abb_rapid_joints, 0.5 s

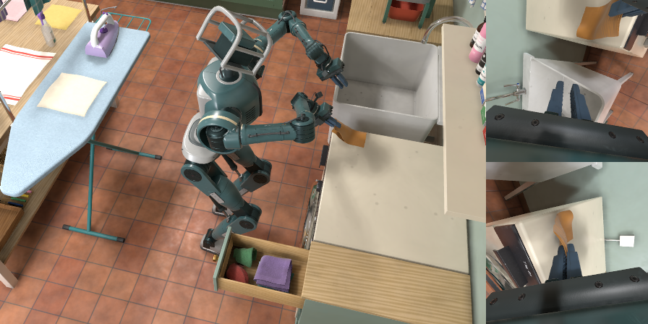R joints 100 -9 -112 98 -139 87 27, 483 107 920, 85 1 -53, 53 1 85, 3. L joints 93 69 -78 131 63 -78 -29, 475 252 1029, 70 -3 -72, -72 2 -70, 14. Torso joints 334. Base. Camera 399 -1351 2458, -14 60 -79, 97 23 0
T_ROB_R: MoveAbsJ [99.8,-8.5,-112.5,98.3,-139.0,87.1,27.4], vmax, fine, tool0;
T_ROB_R: g_MoveTo 2.8;
T_ROB_L: MoveAbsJ [93.4,69.1,-78.3,130.9,62.6,-77.7,-28.6], vmax, fine, tool0;
T_ROB_L: g_MoveTo 13.6;
Set_torso [334.1];
Set_base [0.0,0.0,0.0];

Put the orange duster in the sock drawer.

T_ROB_R: MoveAbsJ [104.7,-3.1,-106.6,98.3,-131.8,84.5,19.2], vmax, fine, tool0;
T_ROB_R: g_MoveTo 0.2;
Set_base [0.1,0.0,0.0];
